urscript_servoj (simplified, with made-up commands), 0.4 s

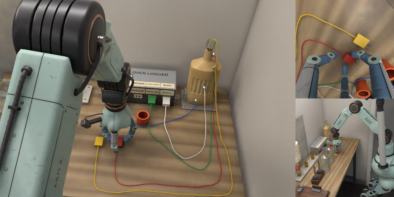R joints -8 35 102 -3 39 -5, 458 61 30, -8 -3 -100, 96 26 -9, 40, tips 0 -28 147, 25 14 147, -25 14 147. Torso joints 257. Base. Camera -41 -185 776, 67 21 -71, 33 -94 3
servoj([-0.1346, 0.6160, 1.7740, -0.0600, 0.6877, -0.0864])
rq_move(183)
set_thumb([0.000, -0.028, 0.147])
set_index([0.025, 0.014, 0.147])
set_middle([-0.025, 0.014, 0.147])
set_torso([0.257])
set_base([0.000, 0.000, 0.0000])

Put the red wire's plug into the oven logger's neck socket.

servoj([-0.1352, 0.6454, 1.7749, -0.0621, 0.6571, -0.0831])
rq_move(210)
set_thumb([0.000, -0.022, 0.146])
set_index([0.017, 0.010, 0.145])
set_middle([-0.019, 0.010, 0.145])
set_base([0.000, 0.000, 0.0001])
